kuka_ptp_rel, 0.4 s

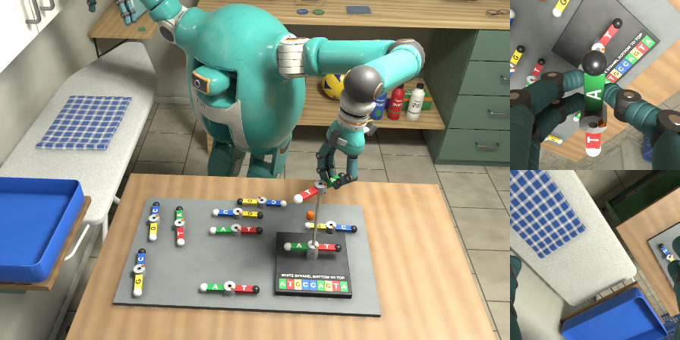R joints -8 147 62 89 -34 107 139, 313 -201 459, 0 0 -100, 0 100 0, 126, tips 0 -75 146, 12 74 147, -12 74 147. L joints 116 111 -93 90 -69 95 70, 387 530 270, 11 -9 -99, 42 91 -4, 12, tips 0 14 145, 12 -15 146, -12 -15 146. Torso joints 468. Base. Camera 1139 822 949, -64 -43 -64, -56 83 0

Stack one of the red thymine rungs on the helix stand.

L: PTP_REL {A1 -6.70, A2 1.64, A3 -3.84, A4 4.95, A5 0.20, A6 -11.23, A7 -0.84}
L: GRIP(0.0)
